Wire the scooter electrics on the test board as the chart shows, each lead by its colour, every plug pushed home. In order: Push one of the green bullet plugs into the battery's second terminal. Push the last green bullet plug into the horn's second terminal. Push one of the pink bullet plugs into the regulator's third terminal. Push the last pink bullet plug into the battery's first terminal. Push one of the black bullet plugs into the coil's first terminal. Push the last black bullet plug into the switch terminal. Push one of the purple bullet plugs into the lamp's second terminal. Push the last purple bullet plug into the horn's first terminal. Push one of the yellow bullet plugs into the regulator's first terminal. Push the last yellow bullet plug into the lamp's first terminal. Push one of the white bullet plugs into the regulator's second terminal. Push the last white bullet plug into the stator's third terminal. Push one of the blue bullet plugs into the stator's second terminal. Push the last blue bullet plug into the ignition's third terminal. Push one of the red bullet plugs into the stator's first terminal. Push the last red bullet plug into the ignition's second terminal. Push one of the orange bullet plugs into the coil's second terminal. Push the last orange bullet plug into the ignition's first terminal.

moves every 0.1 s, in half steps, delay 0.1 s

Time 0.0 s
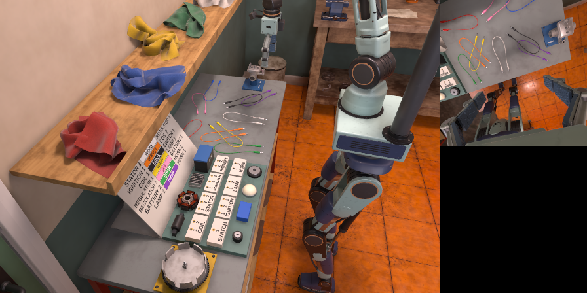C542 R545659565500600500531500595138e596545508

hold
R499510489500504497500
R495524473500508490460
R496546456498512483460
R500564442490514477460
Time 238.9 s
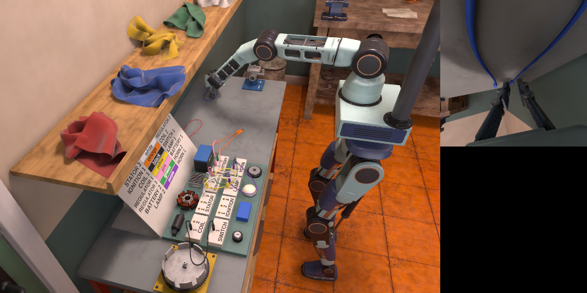C542 R480727642488550586401500486019e541634542

R500504500500500500493
R500504500500500500494
R500504500500500500495
hold
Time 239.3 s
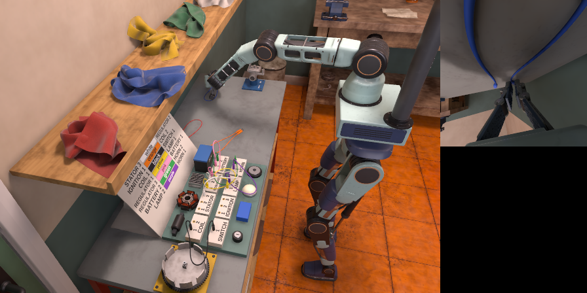C542 R480727642488549586401500486008e540634542

hold
hold
R506484492497500500500
R515462481
R528438468498500503500
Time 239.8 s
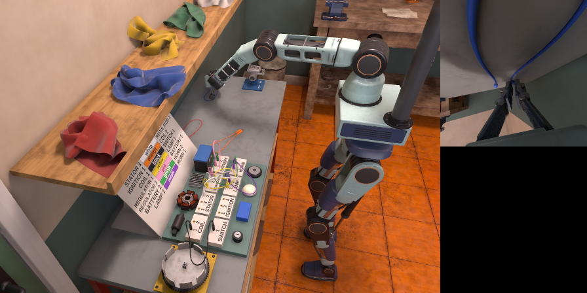C542 R481725641487550586401500486008e539628540

R541428458495502503500
R554420448495504503500
R563418443495506503500
R568414439493508505500e526380454
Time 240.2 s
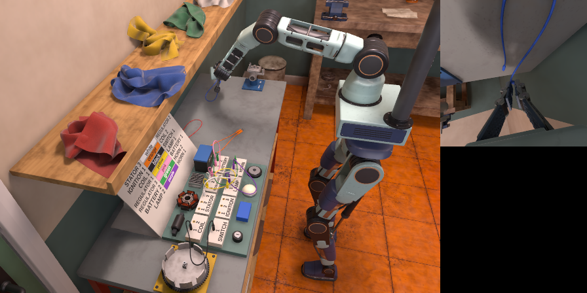C542 R491710632486552584401496486008e539603528

R571414439493508505500e538382461
R570414440493510505500
R568414442493512505500
R567414443493512505500
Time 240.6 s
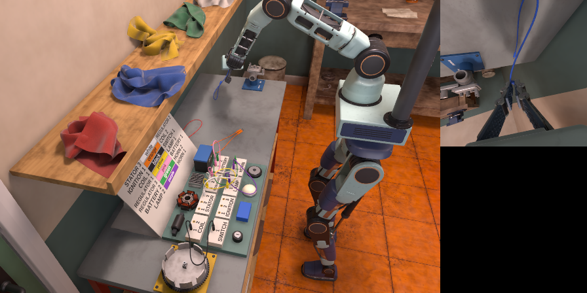C542 R506691619488556582401491492008e549579520

R568410446495514506500
R565404452495518506500
R560402456493520505500
R554396461492524504500
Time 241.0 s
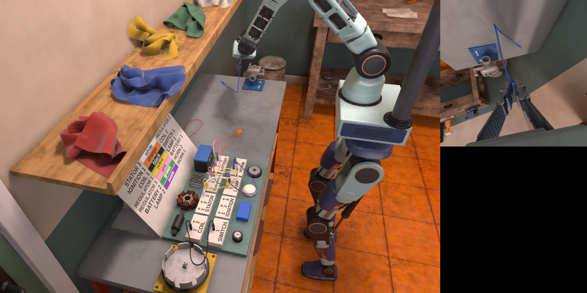C542 R520671607494559581401485503008e567559513

R544392463492528504500
R535390459492536504500
R528394445489542501500
R519410424486544502500
